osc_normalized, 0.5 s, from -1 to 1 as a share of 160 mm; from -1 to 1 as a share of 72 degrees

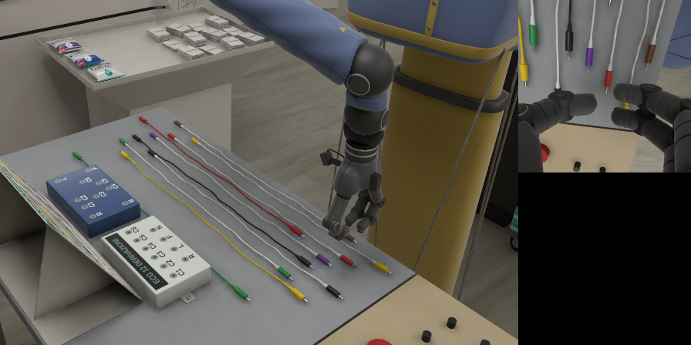R 529 127 91, 1 1 -100, -100 6 -1, 16, tips 0 -20 158, 15 18 160, -15 19 160. Base. Camera 1382 607 836, -64 -55 -54, -67 75 3

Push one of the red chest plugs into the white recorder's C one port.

[-0.035, 0.026, -0.050, -0.009, 0.002, -0.065, 0.78, 0.000, 0.000, 0.000, 0.000, 0.000, 0.000, 0.000, 0.000, 0.000, 0.000, 0.000, 0.000]
